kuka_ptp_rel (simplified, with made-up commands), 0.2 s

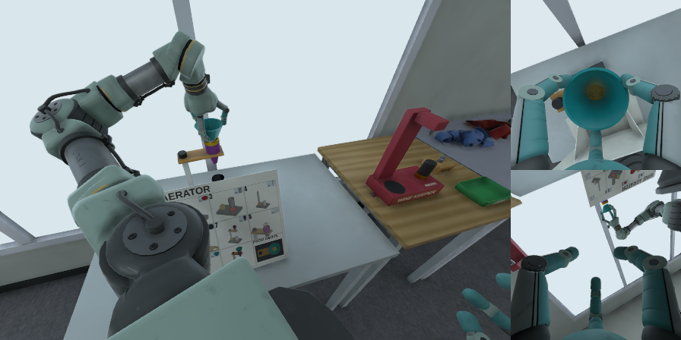R joints 30 38 -25 129 -84 58 89, 372 -25 304, 0 100 0, -61 0 79, 60, tips 0 -38 146, 33 19 146, -33 19 147. L joints 82 108 -60 109 -138 121 -50, 271 651 291, 21 27 -94, 97 -17 17, 77, tips 0 48 146, 39 -23 146, -40 -23 147. Torso joints 363. Base. Head 56 40. Camera 70 73 607, 42 63 -65, 83 -55 0

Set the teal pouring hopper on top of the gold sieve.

R: GRIP(59.4)
L: PTP_REL {A1 0.32, A2 0.08, A3 -0.46, A4 -0.21, A5 0.32, A6 -0.51, A7 0.10}
L: GRIP(62.5)
